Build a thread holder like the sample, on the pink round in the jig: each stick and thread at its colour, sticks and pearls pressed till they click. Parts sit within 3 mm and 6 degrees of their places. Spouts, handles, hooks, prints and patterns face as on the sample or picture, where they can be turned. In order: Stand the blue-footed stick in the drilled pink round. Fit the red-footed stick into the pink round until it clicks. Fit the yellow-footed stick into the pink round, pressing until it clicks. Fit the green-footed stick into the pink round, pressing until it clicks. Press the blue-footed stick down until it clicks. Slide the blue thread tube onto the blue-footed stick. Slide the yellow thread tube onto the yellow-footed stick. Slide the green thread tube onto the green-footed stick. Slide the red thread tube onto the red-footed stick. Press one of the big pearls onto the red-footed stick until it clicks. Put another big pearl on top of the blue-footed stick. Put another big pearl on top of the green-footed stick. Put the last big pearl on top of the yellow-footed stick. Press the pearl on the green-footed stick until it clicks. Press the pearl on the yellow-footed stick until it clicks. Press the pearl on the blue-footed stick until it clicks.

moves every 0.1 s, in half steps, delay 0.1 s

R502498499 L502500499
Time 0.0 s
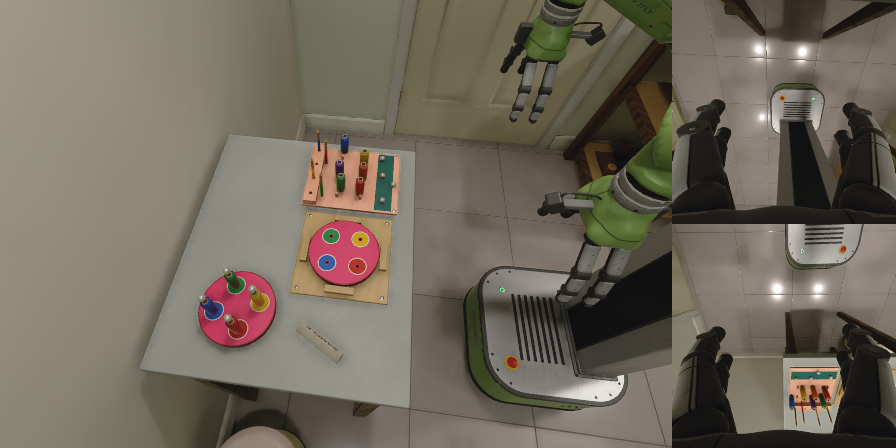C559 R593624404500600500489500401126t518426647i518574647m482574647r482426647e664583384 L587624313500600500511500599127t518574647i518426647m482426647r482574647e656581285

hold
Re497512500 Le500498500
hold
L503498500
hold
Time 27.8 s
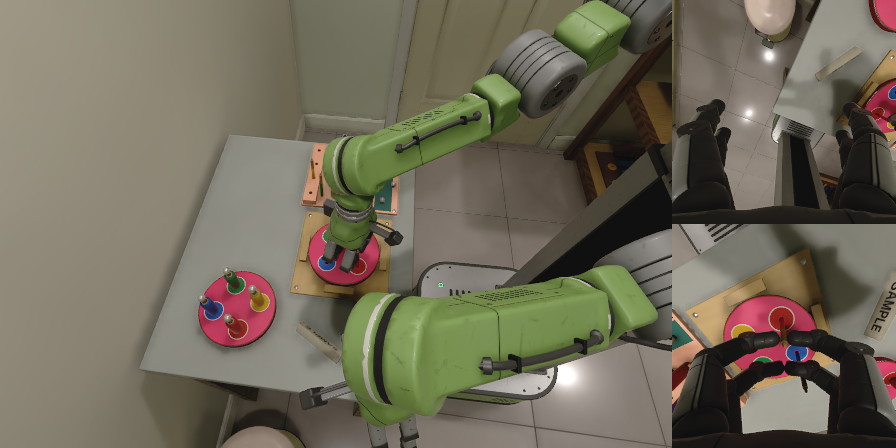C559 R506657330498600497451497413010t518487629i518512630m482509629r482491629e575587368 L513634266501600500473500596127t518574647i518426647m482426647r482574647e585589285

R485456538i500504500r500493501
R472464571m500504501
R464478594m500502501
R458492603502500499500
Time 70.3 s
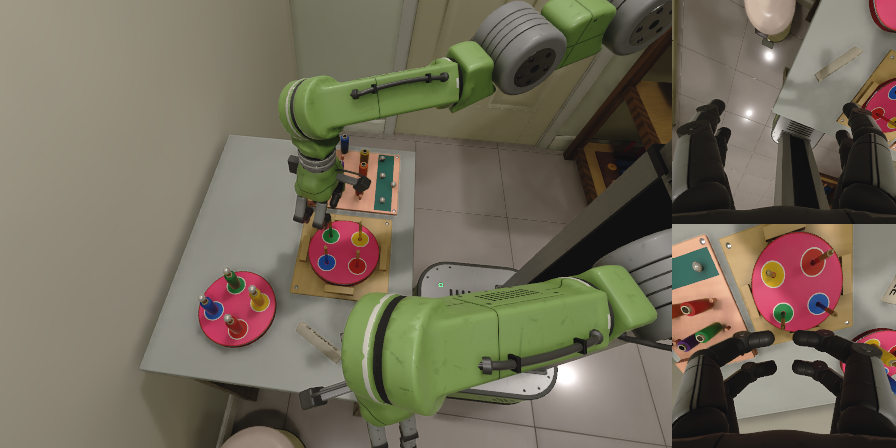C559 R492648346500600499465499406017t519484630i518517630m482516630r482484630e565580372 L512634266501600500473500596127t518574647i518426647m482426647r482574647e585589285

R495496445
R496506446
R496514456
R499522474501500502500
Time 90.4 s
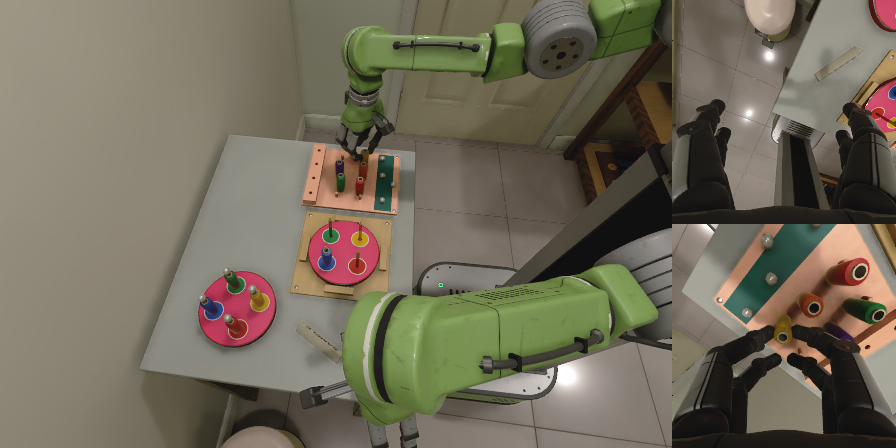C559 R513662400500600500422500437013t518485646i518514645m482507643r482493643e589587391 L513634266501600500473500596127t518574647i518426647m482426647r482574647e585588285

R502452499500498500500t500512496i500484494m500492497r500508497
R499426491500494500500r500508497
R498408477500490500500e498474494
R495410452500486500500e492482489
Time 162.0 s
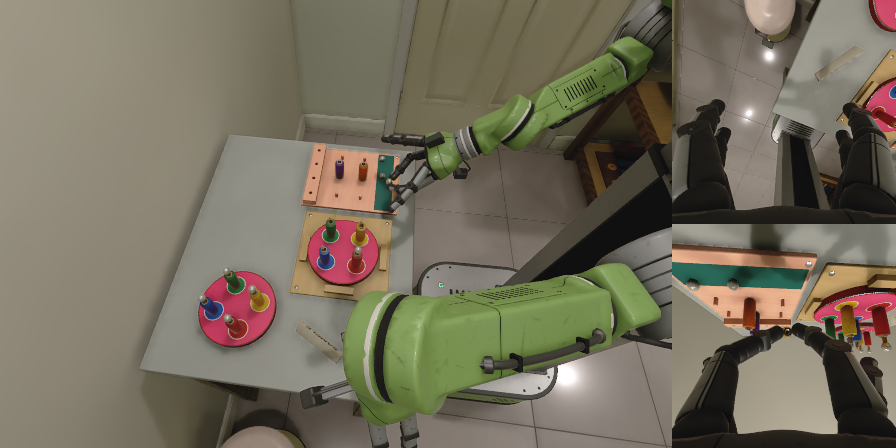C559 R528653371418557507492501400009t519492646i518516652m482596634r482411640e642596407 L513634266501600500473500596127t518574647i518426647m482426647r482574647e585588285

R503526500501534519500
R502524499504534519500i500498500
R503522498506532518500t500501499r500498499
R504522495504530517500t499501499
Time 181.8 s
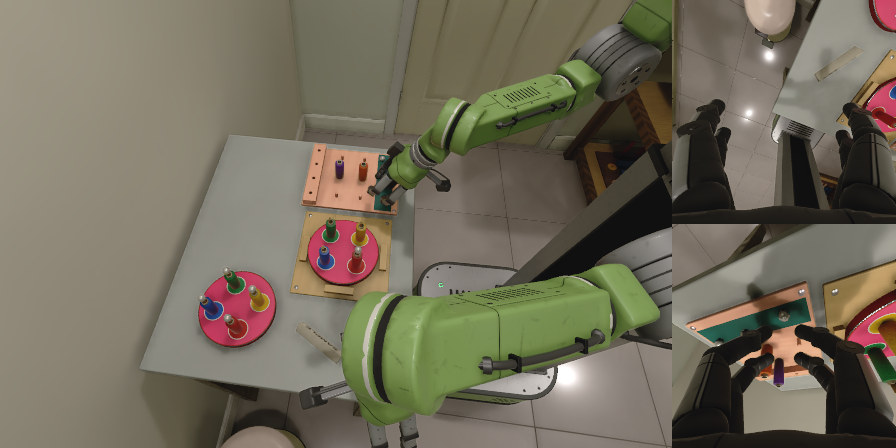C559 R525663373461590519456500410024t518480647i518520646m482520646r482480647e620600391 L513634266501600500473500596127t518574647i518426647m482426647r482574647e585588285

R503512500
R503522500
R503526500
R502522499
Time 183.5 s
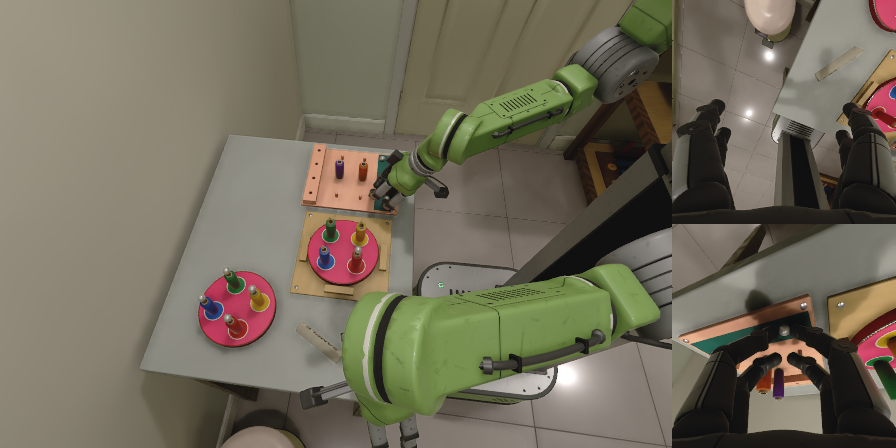C559 R526669373461590519456500410008t518489646i518513646m482508644r482492645e620601391 L513634266501600500473500596127t518574647i518426647m482426647r482574647e585588285

R500474500t500505498i500493497m500497499r500503498
R498446497t500503499i500495498m500500501r500500501
R491420487
R480408472t500504498i500493497m500498499r500501499
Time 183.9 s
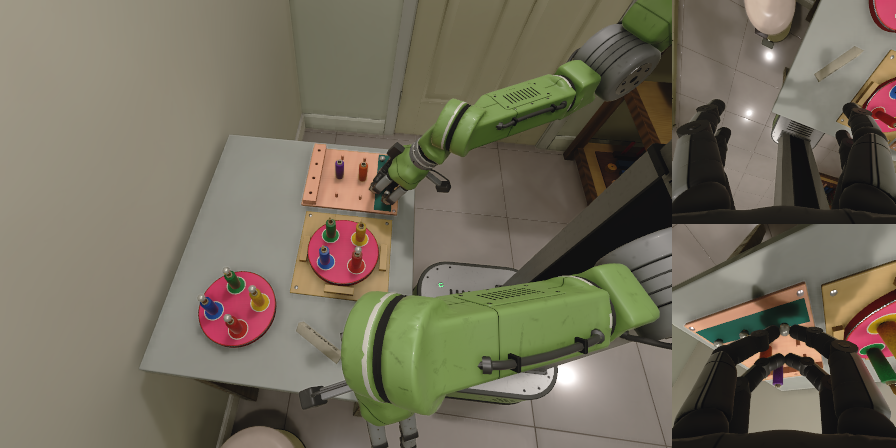C559 R525659372461590519456500410009t518489646i518514646m482508645r482493645e619599391 L513634266501600500473500596127t518574647i518426647m482426647r482574647e585588285

R462418453t500506498i500492497m500496498r500504498
R448436437500498500500t500507497i500490496m500495497r500505497
R437458425t500506498i500492497m500497499r500503499
R432478418t500503499i500494498m500499500r500501500
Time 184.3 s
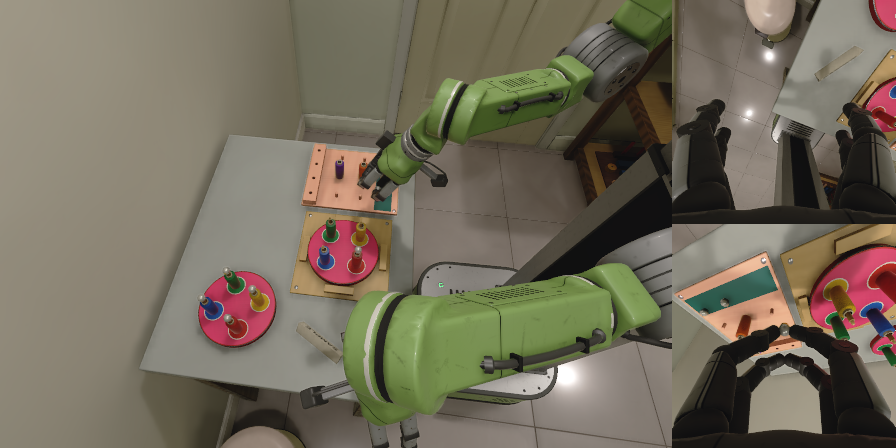C559 R516646361461590519457500410008t518489646i518513646m482507644r482494644e610596387 L513634266501600500473500596127t518574647i518426647m482426647r482574647e585588285

R430488415
R433492415t500505498i500493497m500498499r500502499
R435494419498498501500t500506497i500491497m500496498r500504498
R438494424t500507497i500489496m500494497r500506497
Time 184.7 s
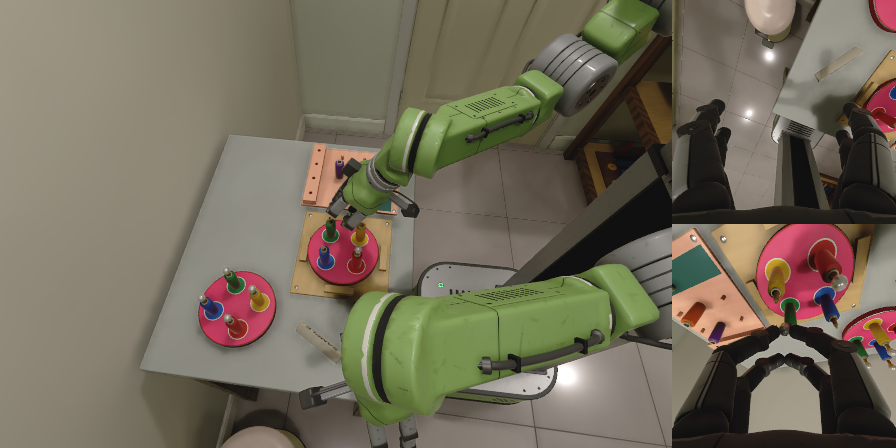C559 R499644341461590520457501410008t518489646i518513646m482507644r482494644e588592372 L512634266501600500473500596127t518574647i518426647m482426647r482574647e585588285

R453494440t500508496i500488495m500493497r500507497
R467496460498498501500t500509496i500486494m500492496r500508496
R484498482i500485494m500491496r500509496
Rt500507497i500488495m500494497r500506497
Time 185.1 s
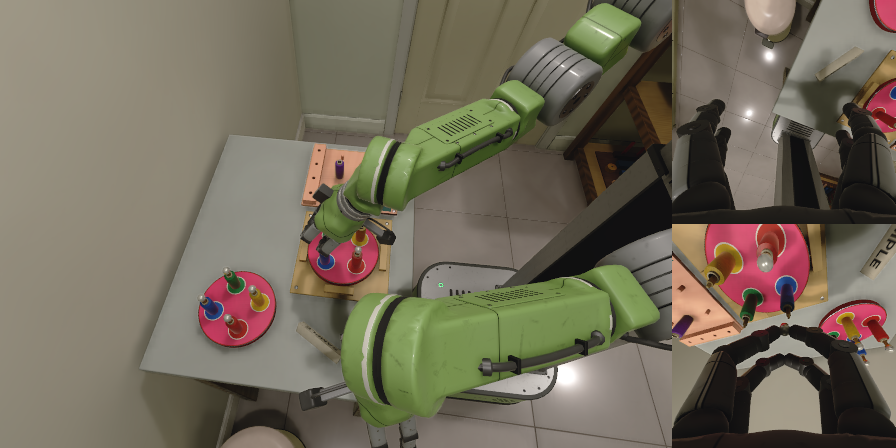C559 R491643332461590519457501410007t518490646i518513646m482506644r482494644e579588365 L512634266501600500473500596127t518574647i518426647m482426647r482574647e585588285

R504500502t500504499i500493498m500499500r500501500
Rt500503499i500495498m500500501r500499500
hold
Rm500499500r500501500
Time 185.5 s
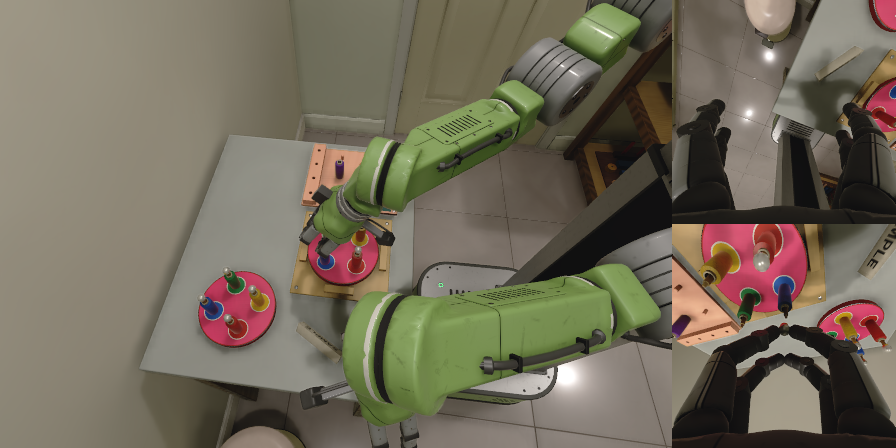C559 R491643332460590519458500409008t518489646i518513646m482507645r482493644e579588364 L513634266501600500473500596127t518574647i518426647m482426647r482574647e585588285

R498504501496500501500t500505499i500493498m500498499r500502500
R495514503489500505500
R495518506487500506500
R499516506491500504500t500504498
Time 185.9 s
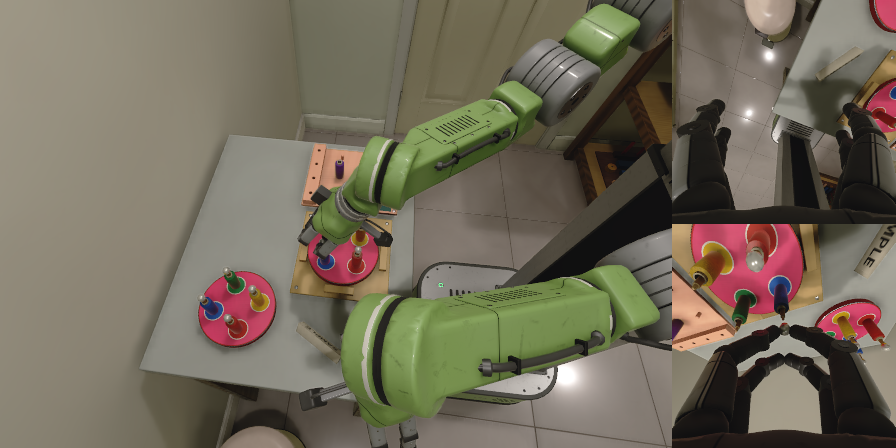C559 R490645332459590514458495409008t518489647i518514646m482507644r482493645e580589365 L512634266501600500473500596127t518574647i518426647m482426647r482574647e585588285

R502514503t500503498i500495498m500501500r500501500
R504512502498500501500r500499500
R503506500t500503499
R507502503
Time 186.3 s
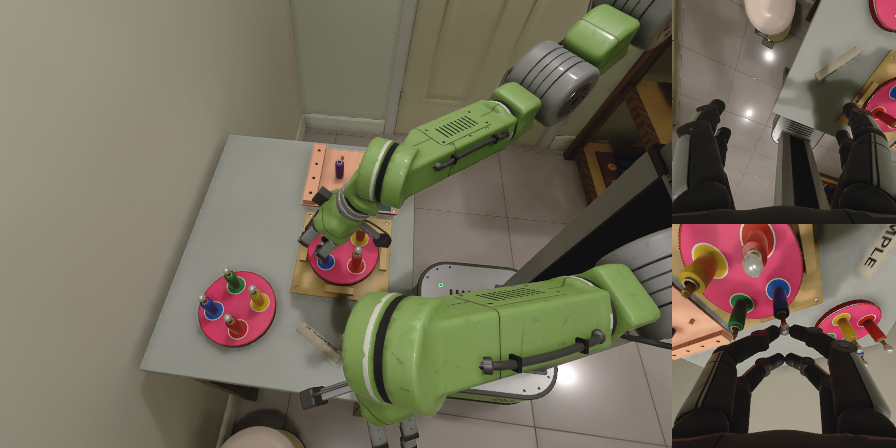C559 R490648332457590512458492410008t518489646i518513646m482508645r482493645e581591367 L513634266501600500473500596127t518574647i518426647m482426647r482574647e585588285

R508500501t500504499i500494498m500498500r500502500
R507502503
R505504504
Rm500499499r500501499
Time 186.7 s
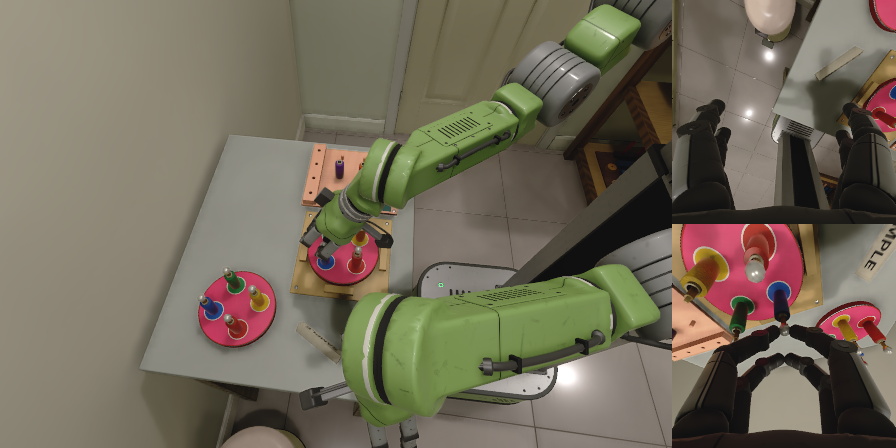C559 R491648332457590512458492410008t518489647i518514646m482507645r482493645e582592368 L513634266501600500473500596127t518574647i518426647m482426647r482574647e585588285

hold
hold
R501502502t500502499i500497499m500499500
R501500502t501500500i500499500m500500501r500500501
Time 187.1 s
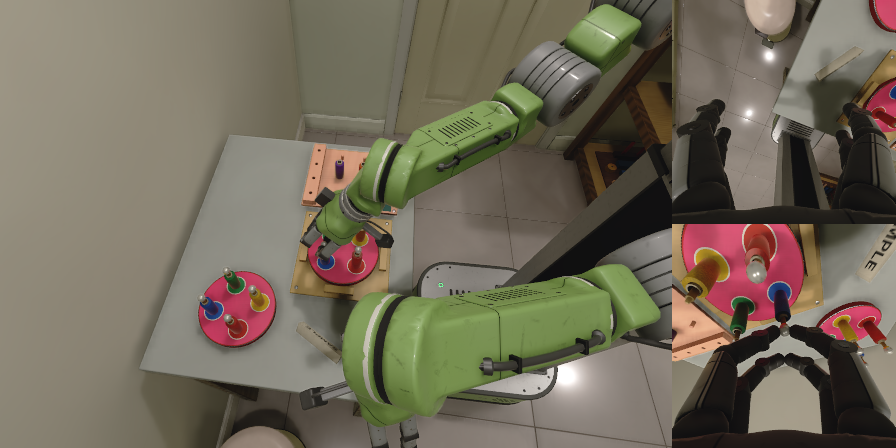C559 R491648332457590512458492410008t518489647i518514646m482507644r482493645e582592368 L513634266501600500473500596127t518574647i518426647m482426647r482574647e585588285

Rt500499500i500501500m500501501r500499501
Rt500498500i500502500m500502500r500498500
R503500500t500497500i500502500m500503500r500497500
R503496500t500497500i500503500m500503500r500497500
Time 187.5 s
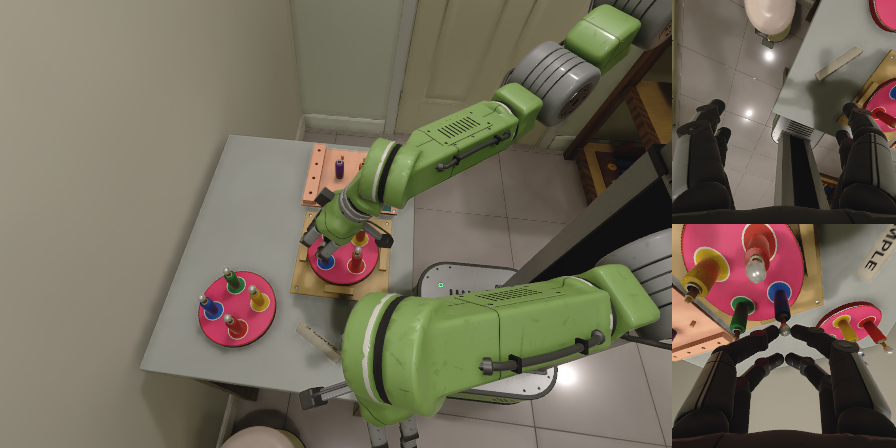C559 R491648332457590512458492410012t518487647i518515646m482509645r482492645e582592367 L513634266501600500473500596127t518574647i518426647m482426647r482574647e585588285

R505474507t500493500i500507500m500509501r500490501
R510454517501498502500i500505500m500509501r500490501
R527458545501492502500i500502500m500508501
R543476575502486503500
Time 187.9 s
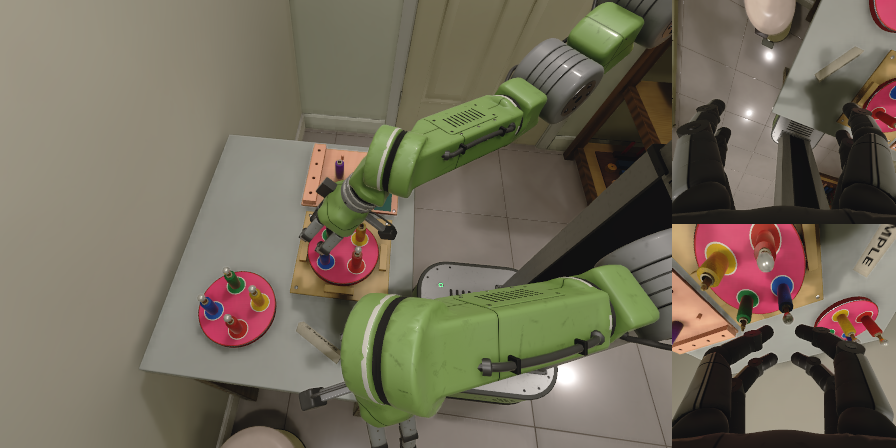C559 R493642336457589511460492409024t518480647i518521647m482518646r482482646e586592371 L512634266501600500473500596127t518574647i518426647m482426647r482574647e585588285

R555496591503482505500
R557512594505480504500r500499500
R554522594505480504500
R553524592506480505500
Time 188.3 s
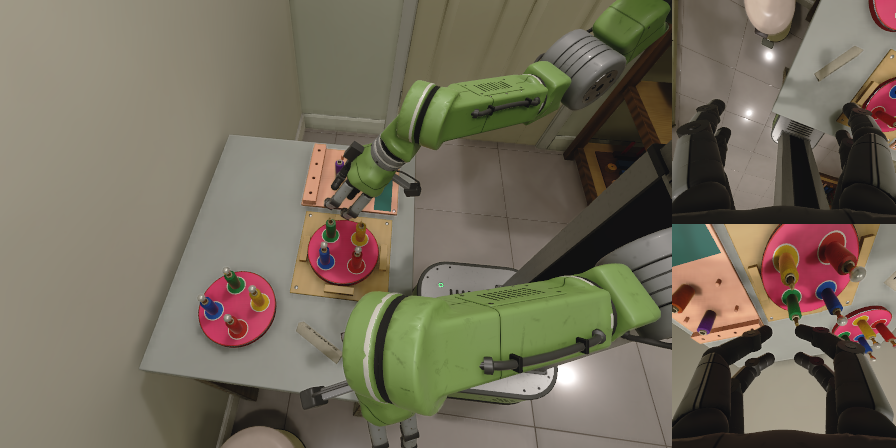C559 R503642353453588507472493404024t518480647i518520647m482520646r482480646e599595381 L513634266501600500473500596127t518574647i518426647m482426647r482574647e585588285

R555524591506478505500
R555524588506478505500e591514531 Le500498500
R555528588505478507500
R554538587505480507500
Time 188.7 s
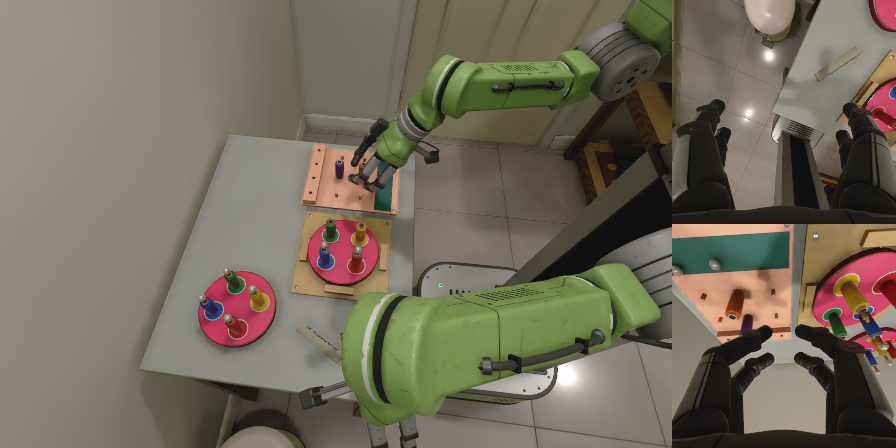C559 R514648372449586502488496401024t518480647i518520647m482520646r482480646e618598390 L513634266501600500473500596127t518574647i518426647m482426647r482574647e585588285

R548548578505480507500
R539558565505480507500
R525556541505482507500
R513546518503484505500
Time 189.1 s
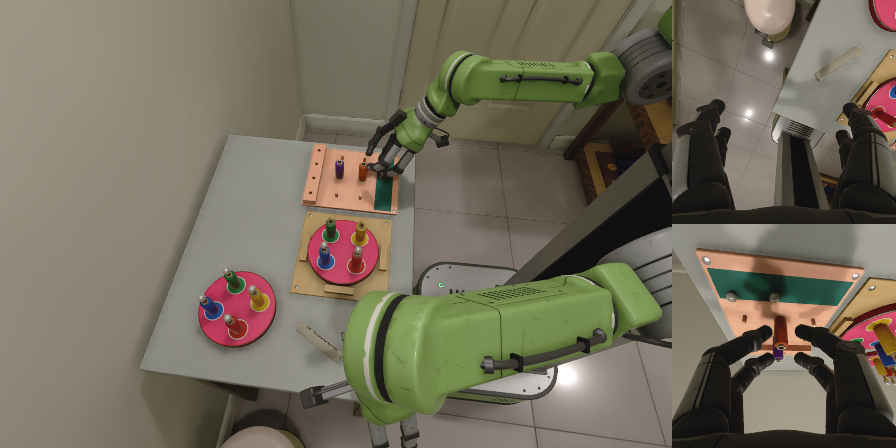C559 R523658387445583496503498400024t518480647i518520647m482520646r482480646e633599388 L513633266501600500473500596127t518574647i518426647m482426647r482574647e585588285

R506526505504490502500
hold
hold
hold
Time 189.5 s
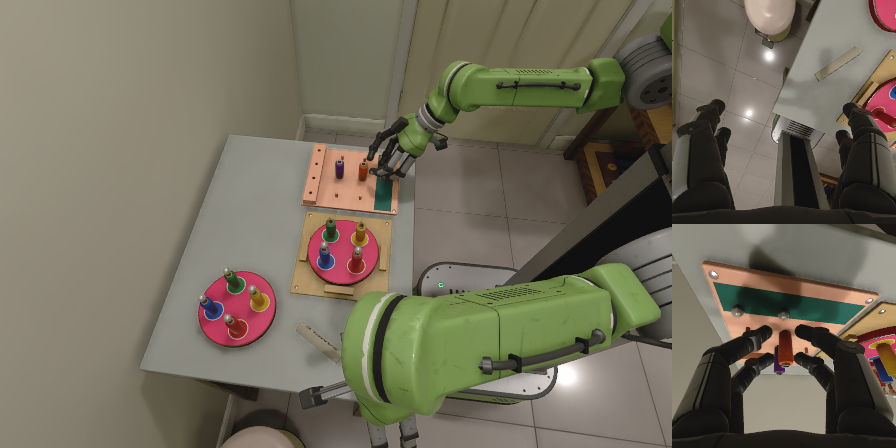C559 R524663388444583494509500400024t518480647i518520647m482520646r482480646e635600386 L513634266501600500473500596127t518574647i518426647m482426647r482574647e585588285

R503510500
R503522500501500502500
R502526499
R502522499
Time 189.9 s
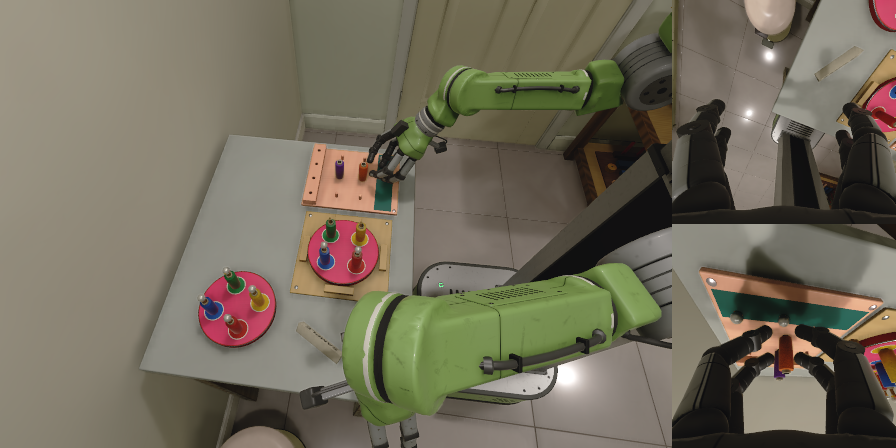C559 R524666388444582495509500400024t518480647i518520647m482520646r482480646e635601386 L513634266501600500473500596127t518574647i518426647m482426647r482574647e585588285

R503514500
R503504500
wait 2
Rt500503500i500498500m500498500r500502500
R503500500500502500500t500505500i500496500m500495500r500504500
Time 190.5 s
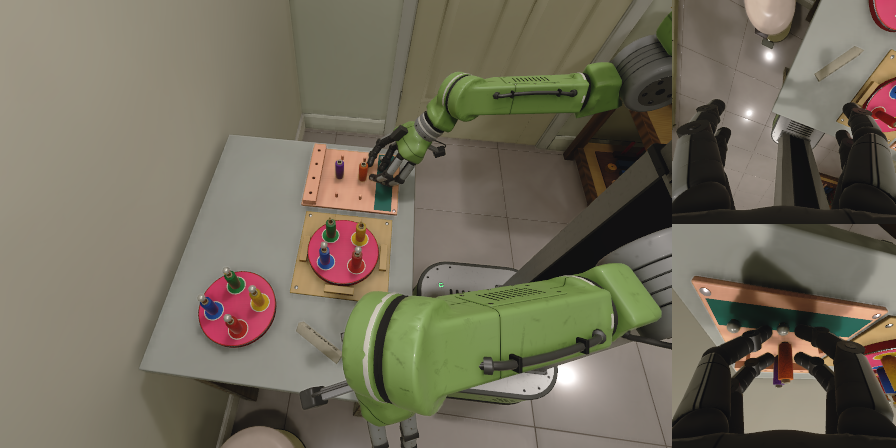C559 R524668388444582495509500400024t518480647i518520646m482520646r482480646e635601387 L513634266501600500473500596127t518574647i518426647m482426647r482574647e585588285

hold
R501500502t500505500i500495500m500495500r500504500
R501500502t500505500i500495500m500495500r500504500
Rr500504500
